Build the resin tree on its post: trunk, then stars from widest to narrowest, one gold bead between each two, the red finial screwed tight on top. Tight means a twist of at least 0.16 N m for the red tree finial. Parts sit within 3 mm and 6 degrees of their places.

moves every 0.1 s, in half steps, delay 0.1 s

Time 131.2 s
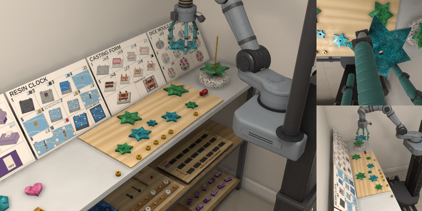C531 R533690701500600500492500600108e567610653

B500495500
B500494500
B500492500
B500491500
B500490500
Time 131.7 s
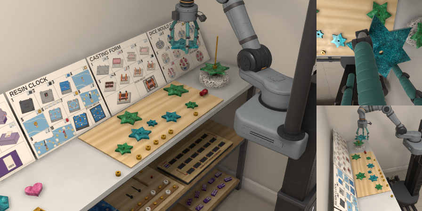C531 R535689704500600500492500600108e570610656

B500490500
B500490500
B500490501
B500490501
B500491500
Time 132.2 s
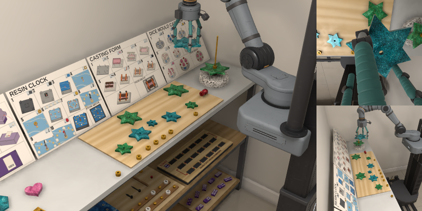C531 R538690708500600500492500600108e573610660

B500492500
B500493500
B500494500
B500495500
hold
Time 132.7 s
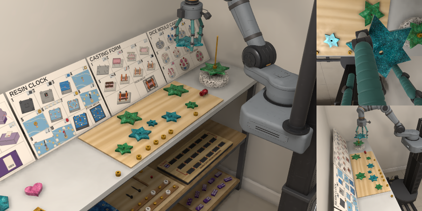C531 R541690711500600500492500600108e575610663

hold
B500499500
B500498500
B500496500
B500495500
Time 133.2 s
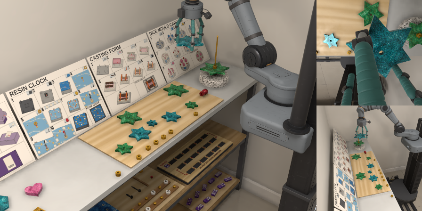C531 R541689712500600500492500600108e576610664

B500493500
B500492500
B500491500
B500490500
B500490500
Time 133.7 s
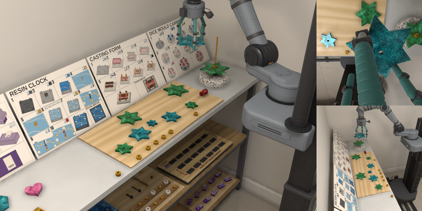C531 R544690715500600500492500600108e579610667

B500490500
B500490500
B500490500
B500491500
B500492501
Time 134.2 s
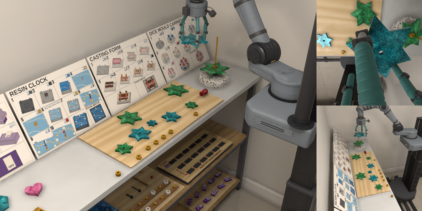C531 R547690719500600500492500600108e582610672

B500493501
B500494500
B500496500
B500498500
hold
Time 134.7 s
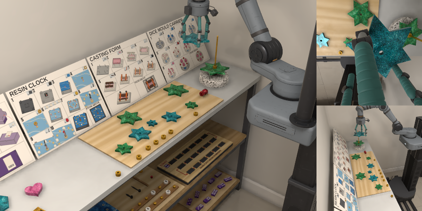C531 R549690722500600500492500600108e584611674

B500499500
B500497500
B500496500
B500495500
B500493500
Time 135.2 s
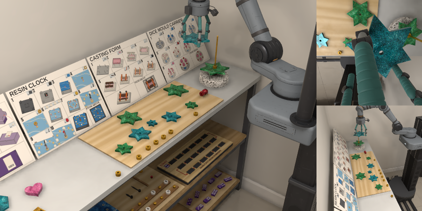C531 R550690723500600500492500600108e585610675

B500492500
B500491500
B500490500
B500490500
B499490500
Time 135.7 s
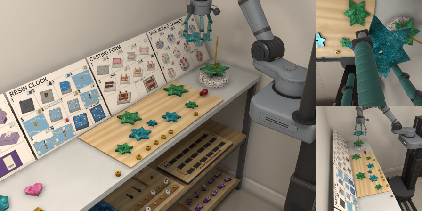C531 R553690726500600500492500600108e588610679

B499490500
B501490500
B501491500
B499492500
B499493501
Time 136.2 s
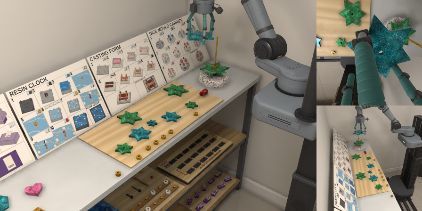C531 R556690730500600500492500600108e591611682

R502496497500500500500 B500494501
B500496500
B500497499
hold
B500498500
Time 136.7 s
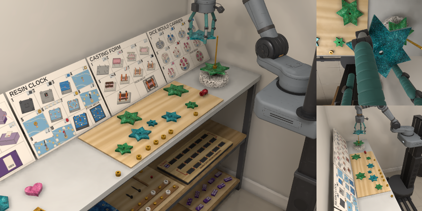C531 R558690732500600500492500600108e593611684

B500497501
B500494501
B500492500
B500491500
B500491500
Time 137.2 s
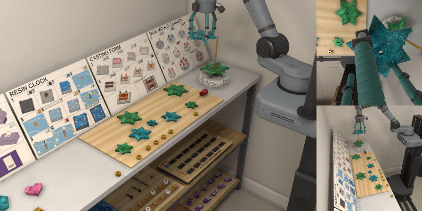C531 R560689734500600500491500600108e595611687

B500492500
R498500499 B500494500
hold
hold
hold
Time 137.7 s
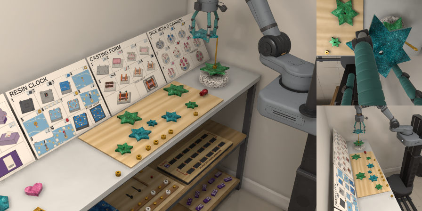C531 R562690737500600500491500600108e596611689

hold
hold
R502500501
hold
hold
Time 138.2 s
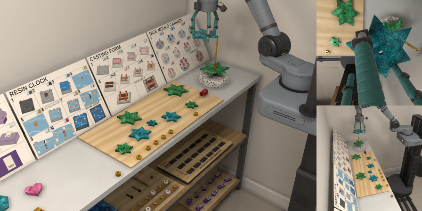C531 R561690736500600500491500600108e596611689

R517500518
R535502536
R553504552
R560506560
R562508561
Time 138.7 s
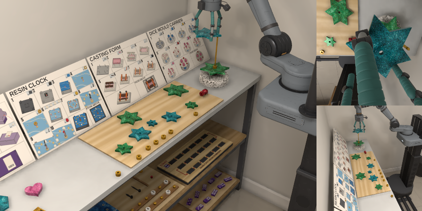C531 R570690744500600500491500600108e601613695

R558512556
R543516542
R530518530
R514520515
R503522502
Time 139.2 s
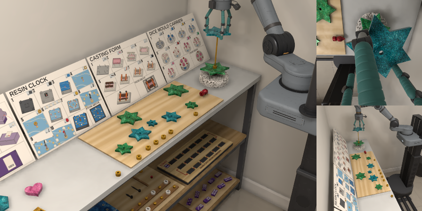C531 R582695756500600500491500600108e606617703

R498522499
R500524500
R502534501504500501500
R498548499509500502500
R498564499516500502500
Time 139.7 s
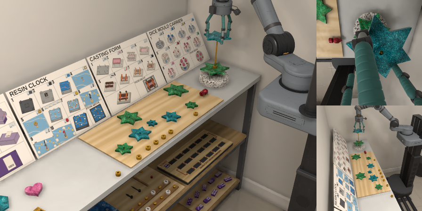C531 R582703756500600502491498600108e606616702

R500578497520500503500
R500584497520500503500
R501588498519500502500
R500590497
R500586497
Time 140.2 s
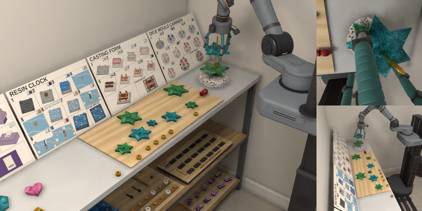C531 R582726756498598519491481598108e603617701

R501574496
R501556496
R501536496
R500522497
hold
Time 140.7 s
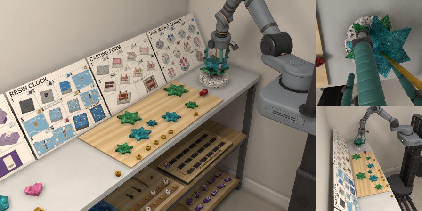C531 R582742757498598519491481598108e600625707

R501502496
hold
hold
R500500500500500500500
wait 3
R501498498500500500511
hold
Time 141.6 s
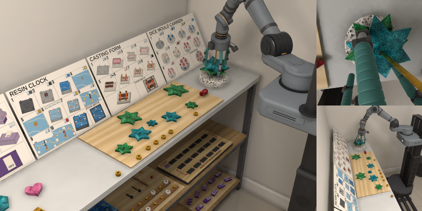C531 R582743757498598518491482598108e600625707

hold
hold
R499500502
hold
R500494500
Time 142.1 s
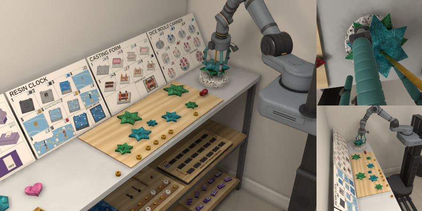C531 R582742756498598518491481598119e600625707

R500478497
R502466487
R504470461
R502480434500502500500
R494492411498504499500
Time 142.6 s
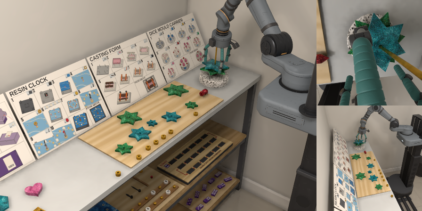C531 R583736751498598519491481598119e600618700

R482502400496506499500
R466508398491508498500
R457510401491510498500
R453512403491510498500
R451512401491510498500
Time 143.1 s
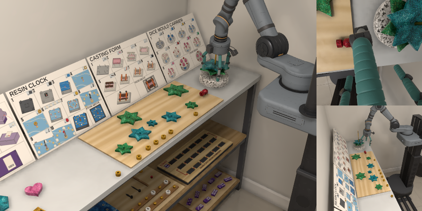C531 R575737724499599515499485599119e590613687

R454512401491510498500
R454512401490510500500
R453512403492510501500
R453512403492510501500
R451512401492510501500
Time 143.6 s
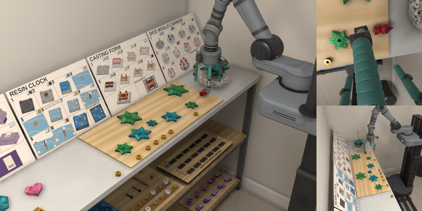C531 R561740698501600508508492599119e577613674

R453512403492510501500
R455512407492510501500
R459510417492508501500
R469508437494506501500
R480504460
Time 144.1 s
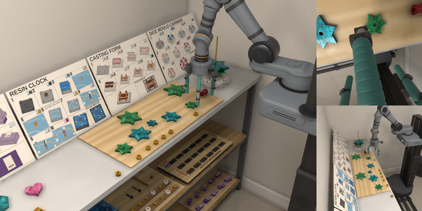C531 R549743674500600501517499598119e566614661

R492502484497500500500
hold
R500500503
hold
R498502499500500500460
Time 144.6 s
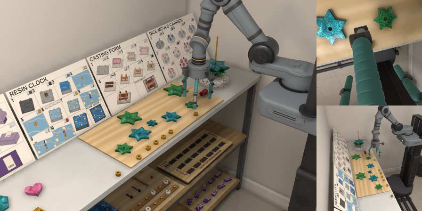C531 R547744670500600500518500598119e565614660

R500512500500500500460
R499522502500500500460
R499532502500500500460
R499536502499500502460
R499538502500500500460
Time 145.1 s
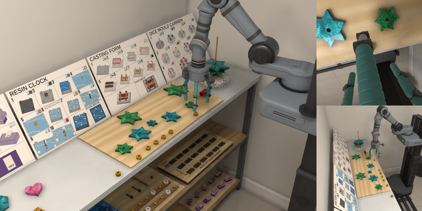C531 R547749670501600500518500598093e561619663

R500536503502500501460
R500532500502500501460
R501526498
R501520498
R502514501
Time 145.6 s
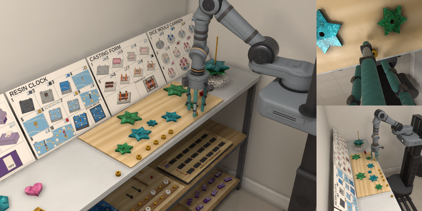C531 R547758670500600500518500598048e556626665

R500512503
R499510502
R500508500
R500506500
hold
